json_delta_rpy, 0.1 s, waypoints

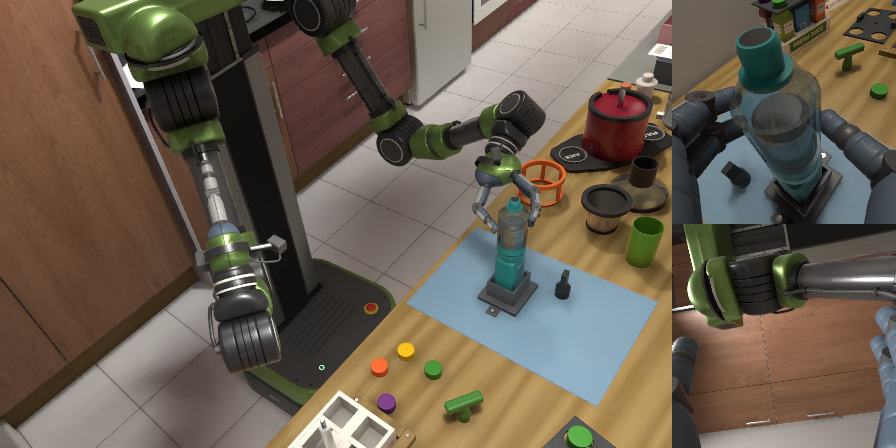R 337 -389 1186, -81 58 -2, -4 -8 -100, 126, tips 0 -75 146, 12 74 147, -12 74 147. L 658 13 967, 59 -70 -40, -81 -54 -25, 51, tips 0 33 144, 12 -38 147, -12 -33 146. Base. Camera 976 -772 1745, -53 53 -66, 79 60 -15

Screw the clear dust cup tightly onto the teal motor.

{"right": {"position": {"x": -1.1, "y": -0.7, "z": 0.1}, "rotation": {"roll": -0.4, "pitch": -0.3, "yaw": -0.1}}, "left": {"position": {"x": -0.4, "y": 1.5, "z": -0.9}, "rotation": {"roll": 0.3, "pitch": 0.2, "yaw": -5.6}, "grip": 0.29, "thumb": {"thumb_x": 0.0, "thumb_y": -32.8, "thumb_z": -12.6}, "index": {"index_x": 0.0, "index_y": 31.2, "index_z": -8.1}, "middle": {"middle_x": 0.0, "middle_y": 28.9, "middle_z": -8.9}}}
